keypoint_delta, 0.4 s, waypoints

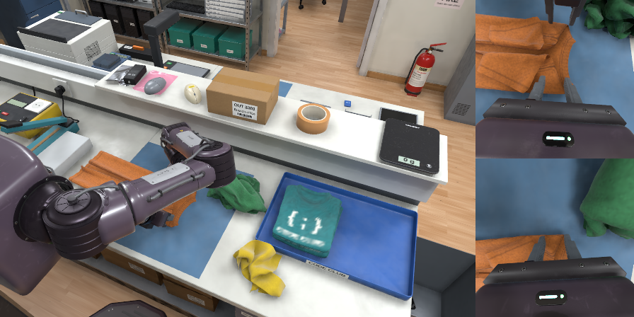R -186 939 777, 7 98 16, 89 1 -45, 38. L -258 937 645, 25 82 52, 89 1 -45, 38. Base. Camera 975, -1 72 70, 100 1 0

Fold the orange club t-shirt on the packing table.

R504517499491497502491502502 L506518497493501503493497503 B500500500
